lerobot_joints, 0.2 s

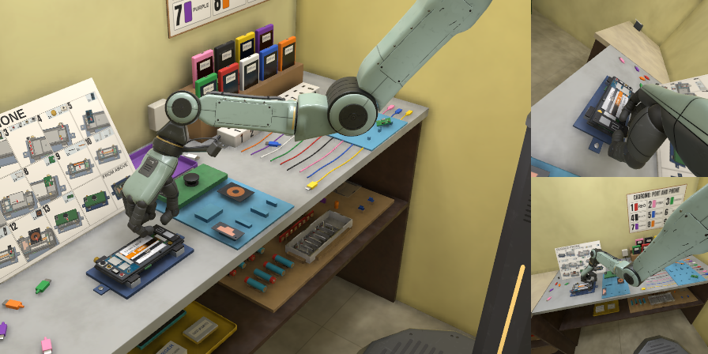R joints -34 30 65 26 -73 -51, 555 434 38, -1 -5 -100, 13 99 -6, 11, tips 22 35 129, 24 78 130, 8 52 90, -13 49 80. Torso joints 682. Camera -282 1248 874, 48 -70 -52, -82 -57 1
{"j1.pos": -33.9, "j2.pos": 29.9, "j3.pos": 64.8, "j4.pos": 26.0, "j5.pos": -72.8, "j6.pos": -51.3, "grip.pos": 9, "thumb_x.pos": 22.4, "thumb_y.pos": 35.4, "thumb_z.pos": 128.7, "index_x.pos": 23.8, "index_y.pos": 77.9, "index_z.pos": 130.4, "middle_x.pos": 7.9, "middle_y.pos": 52.3, "middle_z.pos": 89.8, "ring_x.pos": -13.3, "ring_y.pos": 48.5, "ring_z.pos": 80.0, "t1.pos": 681.7}

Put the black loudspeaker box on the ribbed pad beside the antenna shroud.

{"j1.pos": -33.9, "j2.pos": 30.0, "j3.pos": 64.0, "j4.pos": 26.2, "j5.pos": -72.0, "j6.pos": -51.7, "grip.pos": 9, "thumb_x.pos": 22.4, "thumb_y.pos": 35.3, "thumb_z.pos": 128.7, "index_x.pos": 23.8, "index_y.pos": 78.0, "index_z.pos": 130.4, "middle_x.pos": 7.1, "middle_y.pos": 52.4, "middle_z.pos": 89.4, "ring_x.pos": -13.3, "ring_y.pos": 47.8, "ring_z.pos": 79.5, "t1.pos": 681.7}
